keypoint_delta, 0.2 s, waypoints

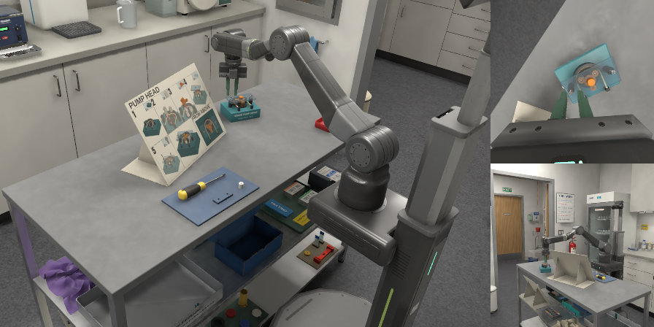R -9 788 1749, 0 100 -1, 100 0 7, 20. Base. Camera 901, 3 54 84, 100 -6 0

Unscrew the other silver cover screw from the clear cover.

R512499506502500516497500482 B500500500
